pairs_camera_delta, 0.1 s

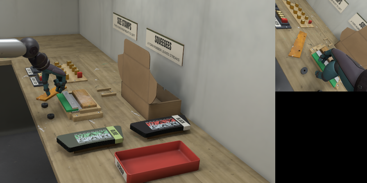R -348 -3 1457, -6 92 38, 65 -25 72, 35, tips 15 22 125, 24 72 126, 6 73 126, -10 40 66, -21 39 59. Base. Camera 631, 4 -93 -37

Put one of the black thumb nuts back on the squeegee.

position x=-36 y=+23 z=+12 rotation rx=+0.8 ry=-13.6 rz=-6.4 grip=-1 thumb thumb_x=+0 thumb_y=+0 thumb_z=+0 middle middle_x=+0 middle_y=-1 middle_z=+0 ring ring_x=+0 ring_y=+0 ring_z=+0 little little_x=+0 little_y=+0 little_z=-1 | base forward=+0 left=+0 turn_left=+0.0
